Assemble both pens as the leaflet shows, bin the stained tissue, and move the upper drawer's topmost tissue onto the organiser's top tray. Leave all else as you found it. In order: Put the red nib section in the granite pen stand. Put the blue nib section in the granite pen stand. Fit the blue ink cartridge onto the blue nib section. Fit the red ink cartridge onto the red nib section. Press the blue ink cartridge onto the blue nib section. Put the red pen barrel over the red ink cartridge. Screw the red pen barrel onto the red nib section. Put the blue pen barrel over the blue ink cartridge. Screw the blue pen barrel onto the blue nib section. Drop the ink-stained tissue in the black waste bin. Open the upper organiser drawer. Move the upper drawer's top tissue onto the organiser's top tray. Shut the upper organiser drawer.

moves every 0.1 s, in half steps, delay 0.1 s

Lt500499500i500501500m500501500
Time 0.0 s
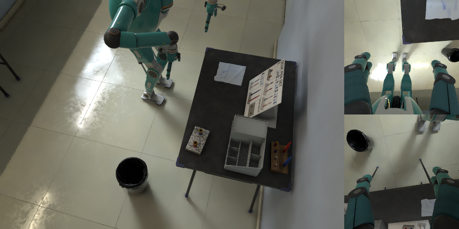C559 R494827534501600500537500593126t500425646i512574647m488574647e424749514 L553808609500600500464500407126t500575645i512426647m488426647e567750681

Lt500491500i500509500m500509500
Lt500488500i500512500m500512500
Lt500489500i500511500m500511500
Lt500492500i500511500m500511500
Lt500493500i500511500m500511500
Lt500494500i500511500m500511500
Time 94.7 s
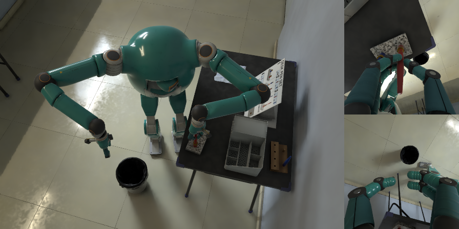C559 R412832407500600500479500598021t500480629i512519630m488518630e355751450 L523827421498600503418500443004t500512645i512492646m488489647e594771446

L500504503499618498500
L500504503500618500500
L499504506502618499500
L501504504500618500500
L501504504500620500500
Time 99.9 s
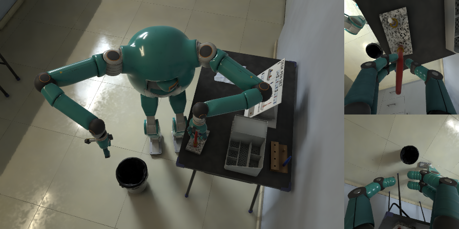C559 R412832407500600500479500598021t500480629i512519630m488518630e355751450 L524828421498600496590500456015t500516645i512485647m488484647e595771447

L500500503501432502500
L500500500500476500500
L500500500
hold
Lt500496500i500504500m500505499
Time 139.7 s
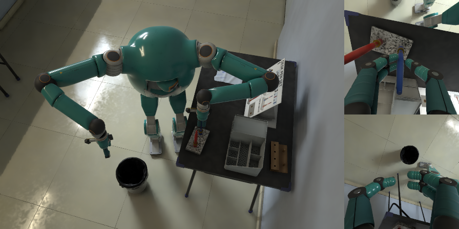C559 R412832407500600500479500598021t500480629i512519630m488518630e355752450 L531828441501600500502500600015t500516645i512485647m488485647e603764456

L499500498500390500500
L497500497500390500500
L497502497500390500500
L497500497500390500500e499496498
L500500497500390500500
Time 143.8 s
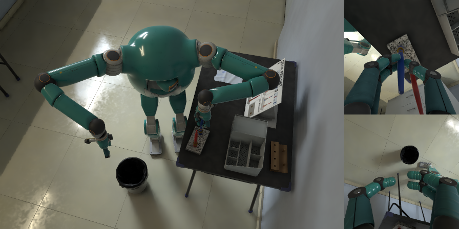C559 R412832407500600500479500598021t500480629i512519630m488518630e355751450 L532828439499600499540500408005t500512645i512490647m488491646e604763458

L497500500500610500500e497498497
L497500500500610500500m500504499
L496500501500610500500
L497500503500610500500
L497500503500610500500e496498495
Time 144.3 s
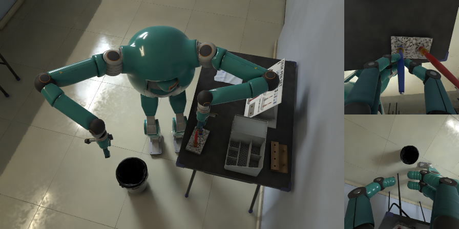C559 R412832407500600500479500598021t500480629i512519630m488518630e355751450 L531828439499600500450500413005t500512645i512490647m488491646e603764457

L498500504500610500500
L500500503500610500500
L500500503500610500500
L500500503500610500500e497500497
L500500503500610500500
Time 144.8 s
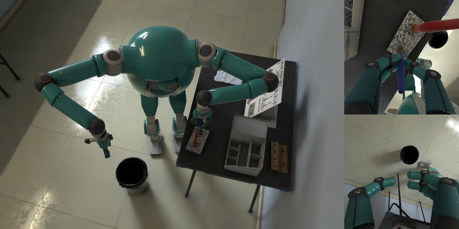C559 R412832407500600500479500598021t500480629i512519630m488518630e355751450 L531828440500600501400500499005t500512645i512490647m488491646e603764456

L501500504500610500500
L503500503500610500500e505496503
L501500502501610502500
L501500502501610502500
L504500502500610500500e500498503
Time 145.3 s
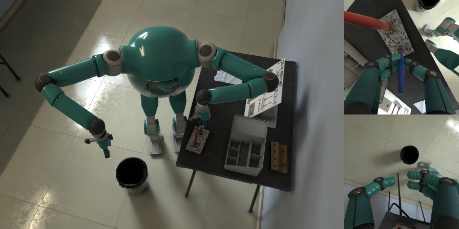C559 R412832407500600500479500598021t500480629i512519630m488518630e355751450 L531828440501600501448500586005t500512645i512490647m488491646e603764456

L506500501500610500500
L503500500500610500500
L502502499500608500500
L503500497500610500500e503496503
L503500497500610500500
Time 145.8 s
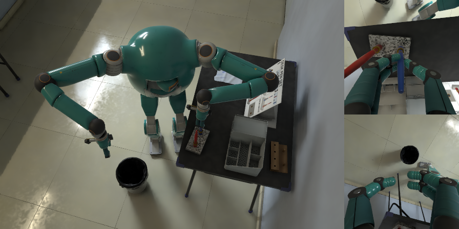C559 R412832407500600500479500598021t500480629i512519630m488518630e355751450 L532828441501600500547500588005t500512645i512490646m488491646e603765457

L503500497500602500500
L502500499500564500500
L500500500500524500500
hold
hold
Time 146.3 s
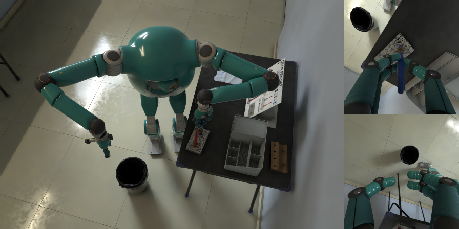C559 R412832407500600500479500598021t500480629i512519630m488518630e355751450 L532828440501600499593500537005t500512645i512490646m488491646e604765458

Lt500496499i500504499m500503499
Lt500499500i500501500m500501500
Lt500501500i500499500m500499500
Lt500502500i500498500m500498500
Lt500503500i500497500m500496500
Li500497500
Lt500501500m500497500
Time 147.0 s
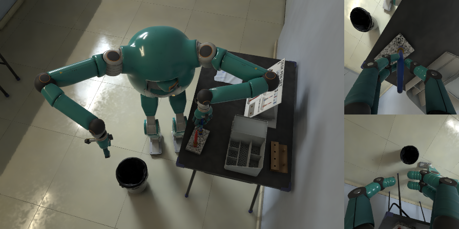C559 R412832407500600500479500598021t500480629i512519630m488518630e355751450 L532828440501600499593500537012t500516646i512487647m488488647e604765457

hold
L500500500500492500500i500499500m500498500
L500500500500454500500m500498500
L498500501500414500500t500501500e497496497
L497500503500394500500
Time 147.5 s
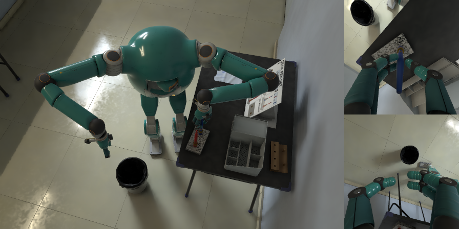C559 R412832407500600500479500598021t500480629i512519630m488518630e355752450 L532828440501600499575500566014t500516646i512485647m488485647e604764457

L497500503500390500500
L497500503500390500500e497498497
L497500500500390500500
L497500500500390500500
L497502500500390500500
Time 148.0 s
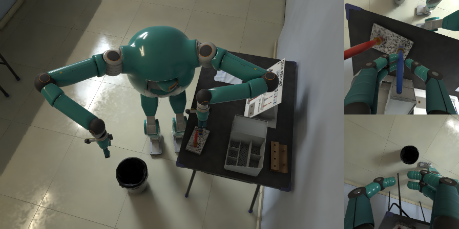C559 R412832407500600500479500598021t500480629i512519630m488518630e355751450 L531828441501600501482500598015t500517646i512485647m488485647e603765456

L497500500500390500500e499496498
L497500497500390500500
L497500497500388500500
L497500497500390500500
L500500497500390500500e503494503
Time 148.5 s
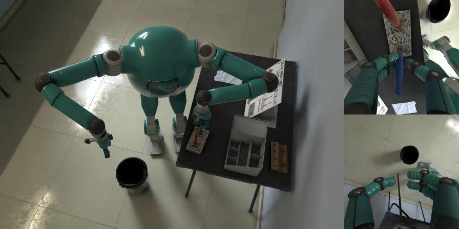C559 R412832407500600500479500598021t500480629i512519630m488518630e355751450 L530828440500600501406500534015t500517646i512485647m488485647e603765456

L500500497500390500500
L500500497500390500500
L500500497500392500500
L502500496499390498500e501492502
L503500497499390498500
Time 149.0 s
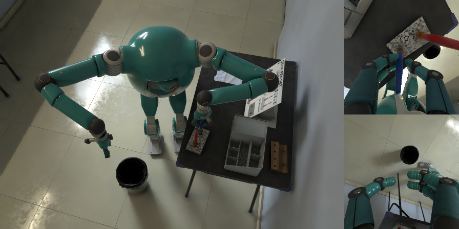C559 R412832407500600500479500598021t500480629i512519630m488518630e355751450 L531828439499600501416500446015t500517646i512485647m488485647e603764456

L503500497500390500500
L503500500500390500500
L503498500500390500500
L503500500500390500500e503494503
L503500500500390500500
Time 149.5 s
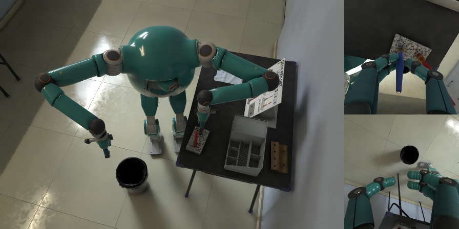C559 R412832407500600500479500598021t500480629i512519630m488518630e355751450 L531828439499600499504499400015t500517646i512485647m488485647e604764457

L503500500500390500500
L503500500500390500500
L503500503500390500500e501494502
L503500503500390500500
L501500502500398500500
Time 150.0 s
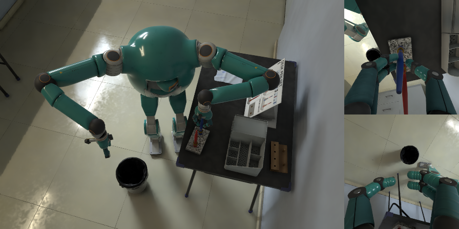C559 R412832407500600500479500598021t500480629i512519630m488518630e355751450 L532828439500600499593499462015t500517646i512485647m488485647e604763458

L501500502500436500500
L500500500500478500500
L500500500500496500500
hold
hold
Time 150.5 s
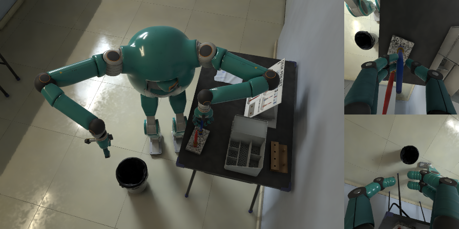C559 R412832407500600500479500598021t500480629i512519630m488518630e355751450 L532828440500600499600499490015t500517646i512485647m488485647e604763458

Lt500495500i500505500m500504500
Li500506500m500505500
Lt500495500i500506500m500505500
Lm500505500
Lt500500499i500501499m500505500
Lt500497499i500503499m500501500
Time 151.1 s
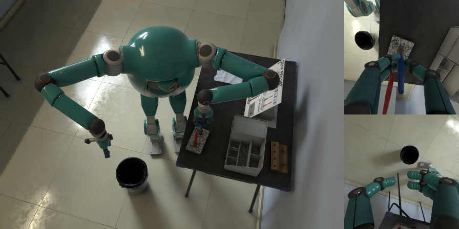C559 R412832407500600500479500598021t500480629i512519630m488518630e355751450 L532828440500600499599499490007t500513646i512489648m488490647e604763458

Lt500493497i500506497m500503498
Li500505498m500502498
L500500500500508500500t500494498m500503498
L499500498500546500500
L499500498500586500500e500496500
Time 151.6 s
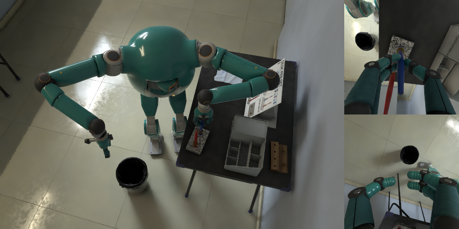C559 R412832407500600500479500598021t500480629i512519630m488518630e355751450 L532828439500600499597499475006t500512646i512490647m488490646e604763458

L499500498500606500500
L497500497500610500500t500494498m500504499
L497500497500610500500i500506498
L497500497500610500500t500493497m500505498e499498498
L497500500500610500500
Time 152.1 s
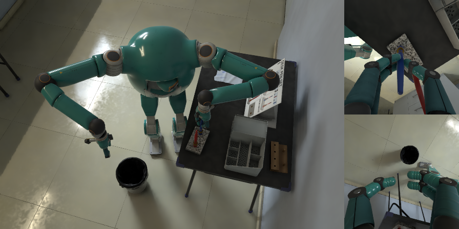C559 R412832407500600500479500598021t500480629i512519630m488518630e355752450 L532828439499600499540499408005t500512646i512490647m488490647e604764458

L496500501500610500500
L496500501500610500500e496500495
L497500500500610500500
L498500501500610500500
L497500503500610500500
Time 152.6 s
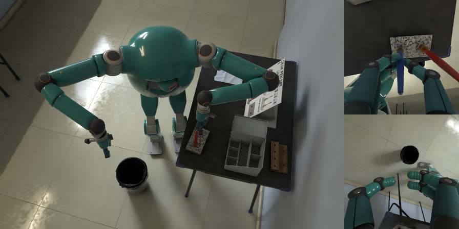C559 R412832407500600500479500598021t500480629i512519630m488518630e355751450 L531828439499600500433500425005t500512645i512490647m488490646e603764457

L497500503500610500500e496498495
L498500504500610500500
L500500503500610500500
L500500503500610500500
L501500504500610500500e500498500
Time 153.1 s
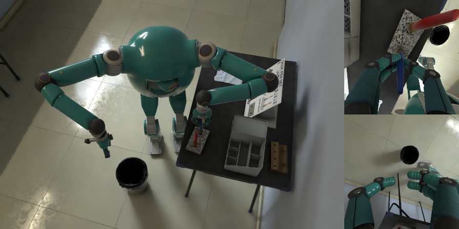C559 R412832407500600500479500598021t500480629i512519630m488518630e355751450 L530828440500600501400500509005t500512645i512490647m488490646e603764456

L501500504500610500500
L503500503501610502500
L501500502501610502500e498498501
L503500500500610500500
L504500502500610500500
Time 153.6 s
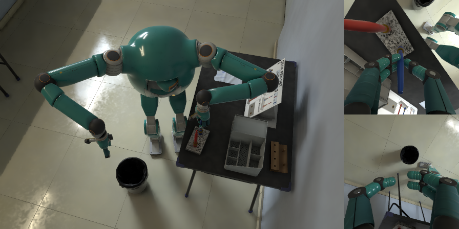C559 R412832407500600500479500598021t500480629i512519630m488518630e355751450 L531829440501600501457500590005t500512645i512490647m488490646e603764456

L504500502500610500500
L503500500500610500500e503494503
L503500497500610500500
L503500497500610500500
L503500497500610500500
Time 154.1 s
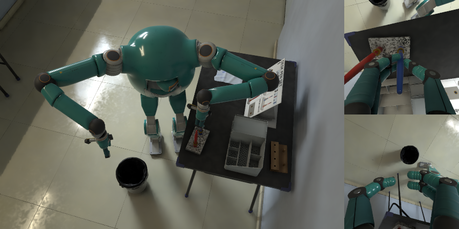C559 R412832407500600500479500598021t500480629i512519630m488518630e355751450 L532829440501600500556500583005t500512645i512490647m488490646e603764457

L503500497500602500500
L502500499500564500500
L500500500500524500500
Lt500495498m500504498
Li500505499
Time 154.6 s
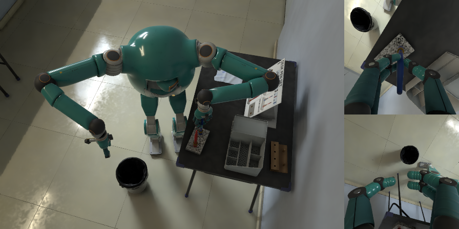C559 R412832407500600500479500598021t500480629i512519630m488518630e355751450 L532829440501600499593500537005t500512645i512490647m488490646e604765458

Lt500497499i500504499m500503499
Lt500499500i500501500m500501500
Lt500501500i500499500m500499500
Lt500502500i500498500m500498500
Lt500503500i500496500m500497500
Lt500503500m500496500
Li500497500
Li500497500
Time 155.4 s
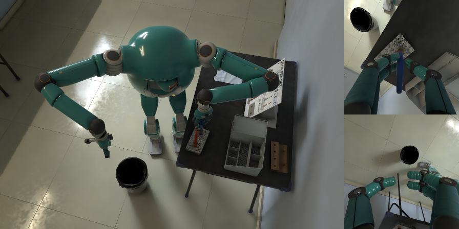C559 R412832407500600500479500598021t500480629i512519630m488518630e355751450 L532829440501600499593500537013t500516646i512486647m488486647e604765458

Li500498499
Li500499499
L500500500500492500500
L500500500500452500500e499496498
L498500501500410500500
L497500503500392500500e497494497
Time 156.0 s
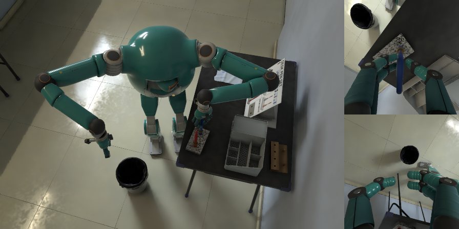C559 R412832407500600500479500598021t500480629i512519630m488518630e355752450 L532829440501600500581500559015t500516646i512484646m488485647e604765457

L497500503500388500500
L496500501500386500500
L497500500500386500500
L497500500500386500500e497500497
L497500500500386500500
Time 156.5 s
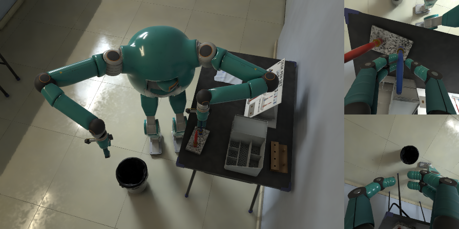C559 R412832407500600500479500598021t500480629i512519630m488518630e355751450 L531829441501600500499500600015t500516646i512484646m488485647e603765456

L497500500500386500500
L497500497500388500500e499498498
L497500497500386500500
L497500497500386500500
L500500497500386500500e498494501
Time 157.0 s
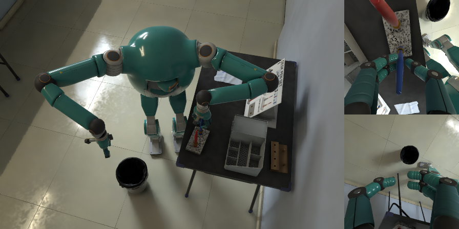C559 R412832407500600500479500598021t500480629i512519630m488518630e355751450 L531829440500600501412500547015t500516646i512484646m488485647e603764456

L500500497500394500500
L500500497500434500500
hold
L500500500500496500500
hold
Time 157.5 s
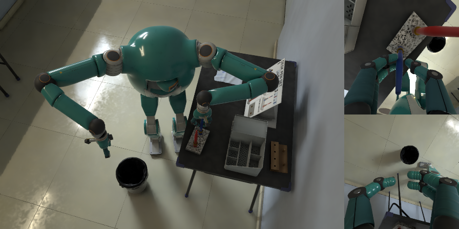C559 R412832407500600500479500598021t500480629i512519630m488518630e355751450 L531829439499600501403500477015t500516646i512484646m488485647e603764456

hold
Lt500495500i500504500m500504500
Lt500494500i500505500m500505500
Lt500494500m500505500
Li500505500m500505500
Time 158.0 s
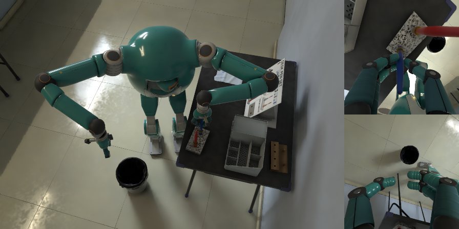C559 R412832407500600500479500598021t500480629i512519630m488518630e355751450 L530829440499600501403500476008t500512646i512487647m488488647e603764456

Lt500497498i500501499m500502499
Lt500494497i500503498m500504498
L500500500500508500500t500492496i500504497m500505497
L498500501500548500500i500505498m500505498
L500500503500592500500
L501500504500610500500e496498498
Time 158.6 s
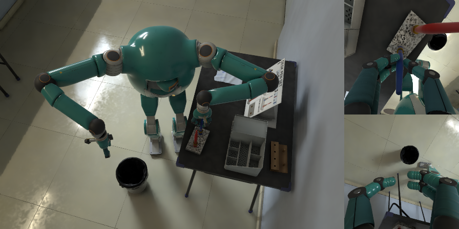C559 R412832407500600500479500598021t500480629i512519630m488518630e355751450 L530829440500600501400500492005t500511645i512488646m488489646e603764456

L501500504500614500500
L501500502500614500500t500494498
L501500502500616500500
L504500502500614500500e503496503
L504500502500614500500
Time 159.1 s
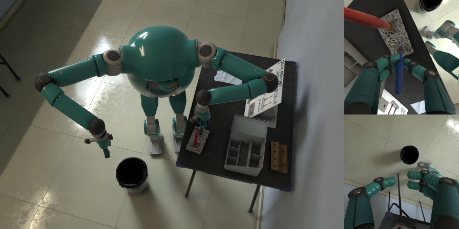C559 R412832407500600500479500598021t500480629i512519630m488518630e355751450 L531829440501600501444500583005t500511645i512488646m488489646e603765456

L503500500500614500500
L503500500500616500500e500498503
L504500499500616500500t500496498i500503499m500503499
L503500497500606500500i500505499m500501500
L502500499502566499500i500506498m500499500
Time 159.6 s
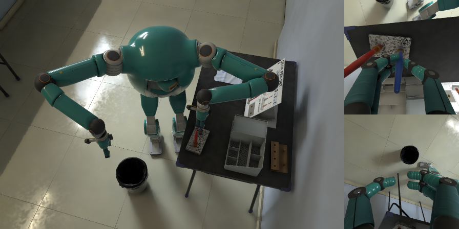C559 R412832407500600500479500598021t500480629i512519630m488518630e355751450 L532829440501600499555500583004t500510645i512486647m488492646e604765457

L500500500500526500500i500507498
hold
L500500500500500500500i500509497
Lt500497499i500507498
Lt500499499i500502499m500499500
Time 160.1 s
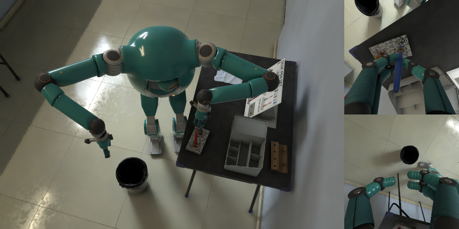C559 R412832407500600500479500598021t500480629i512519630m488518630e355751450 L532829440501600499571500571004t500510645i512486647m488492645e604765457

Lt500501500i500499500
Lt500502500i500497500m500498500
Lt500503500i500497500m500496500
Lt500504500i500496500m500494500
Lt500506500i500495500m500490501
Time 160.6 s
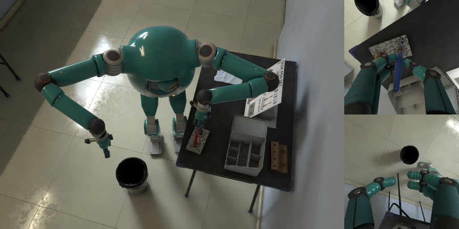C559 R412832407500600500479500598021t500480629i512519630m488518630e355751450 L532829440501600499571500571009t500512645i512483647m488490645e604765457

Lt500506500i500499499m500493501
hold
Li500502500m500498501
hold
hold
L500472500
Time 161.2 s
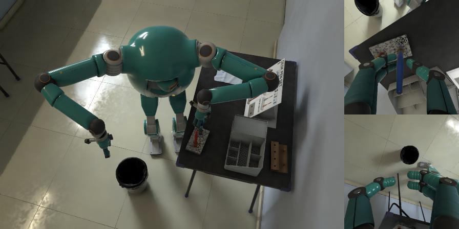C559 R412832407500600500479500598021t500480629i512519630m488518630e355751450 L532829440501600499571500571020t500519645i512481647m488482647e604765457

L500442500
L500420500500498500500e499450508
L505410496500490500500
L520410484500460500500
L538420471502426499500
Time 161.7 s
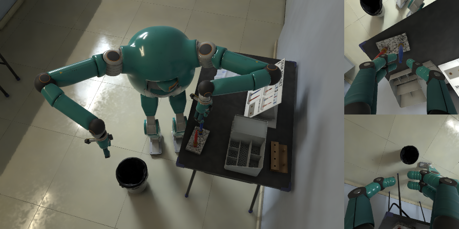C559 R412832407500600500479500598021t500480629i512519630m488518630e355751450 L533810440501600499566500575020t500519645i512482647m488482647e604755459

L552440468501410502500
L559462475500406500500e522474552
L566486482500406500500
L570502487500406500500
L570518494500408500500
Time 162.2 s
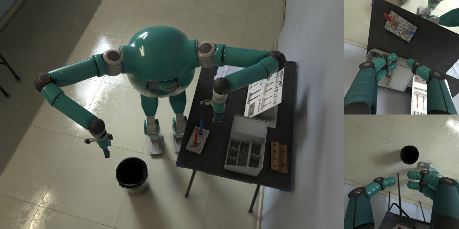C559 R412832407500600500479500598021t500480629i512519630m488518630e355751450 L550799433500600500477500597020t500519645i512482647m488482647e611748475

L568526501500408500500
L562532509499406498500
L554534513499410498500
L541530516500430500500
L528524516500454500500
